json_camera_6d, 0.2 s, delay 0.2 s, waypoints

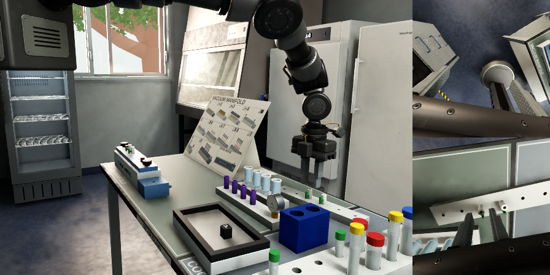R 287 121 889, -1 98 20, 57 17 -80, 29. L -721 -338 1221, 0 98 20, 96 6 -28, 110. Base. Camera 362, 0 -98 -20
{"right": {"position": [0.287, 0.121, 0.889], "rotation": [0.820, -0.109, 0.561, 0.572, 0.165, -0.804], "gripper": 0.029}, "left": {"position": [-0.721, -0.338, 1.221], "rotation": [0.286, -0.188, 0.940, 0.958, 0.058, -0.280], "gripper": 0.110}, "base": [0.000, 0.000, 0.000]}

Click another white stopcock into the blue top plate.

{"right": {"position": [0.287, 0.124, 0.890], "rotation": [0.821, -0.113, 0.560, 0.571, 0.163, -0.804], "gripper": 0.029}, "left": {"position": [-0.721, -0.338, 1.221], "rotation": [0.285, -0.188, 0.940, 0.958, 0.058, -0.280], "gripper": 0.110}, "base": [0.000, 0.000, 0.001]}
